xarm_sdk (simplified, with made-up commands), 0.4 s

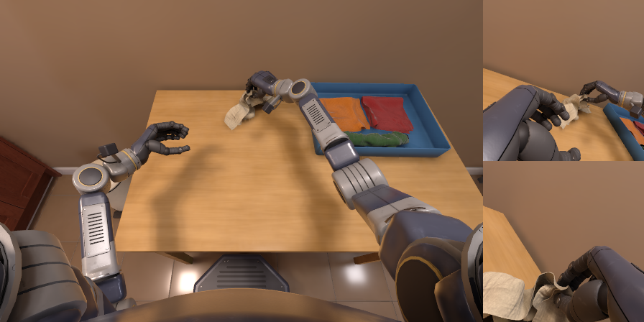R 723 -37 949, 37 32 -87, 65 58 48, 0, tips 15 42 123, 20 57 125, 4 55 124, -13 52 122, -27 54 109. L 454 161 1030, 21 -91 -37, -98 -18 -10, 40, tips 15 -19 124, 21 -75 126, 4 -74 125, -13 -74 122, -28 -77 109. Base. Head 0 60. Camera 101 0 1520, 50 0 -87, 0 -100 0
right.set_servo_cartesian([722.5, -37.5, 948.8, 151.0, 0.4, 131.5])
right.set_gripper_position(0)
right.move_thumb(15.2, 41.8, 122.6)
right.move_index(20.2, 56.5, 125.1)
right.move_middle(4.0, 55.0, 124.4)
right.move_ring(-13.0, 52.0, 122.0)
right.move_little(-27.2, 53.7, 109.1)
left.set_servo_cartesian([453.9, 161.0, 1029.6, -164.6, -67.5, -93.7])
left.set_gripper_position(356)
left.move_thumb(15.4, -19.2, 124.2)
left.move_index(21.3, -74.7, 125.6)
left.move_middle(3.6, -74.1, 125.2)
left.move_ring(-12.7, -74.4, 121.9)
left.move_little(-27.9, -77.0, 109.3)
base.move(0.0, 0.0, 0.0)
head.move(0.0, 59.9)

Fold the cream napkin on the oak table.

right.set_servo_cartesian([707.3, -42.1, 1018.0, 147.1, 0.2, 133.2])
right.move_thumb(18.5, 64.0, 112.3)
right.move_index(19.8, 41.7, 119.0)
right.move_middle(4.5, 49.9, 121.8)
right.move_ring(-12.8, 51.0, 121.7)
right.move_little(-27.2, 53.1, 109.1)
left.set_servo_cartesian([454.1, 161.0, 1029.8, -164.6, -67.5, -93.7])
left.move_thumb(15.5, -19.0, 124.2)
left.move_middle(3.7, -73.6, 125.1)
left.move_ring(-12.7, -74.0, 121.8)
left.move_little(-27.9, -77.1, 109.3)
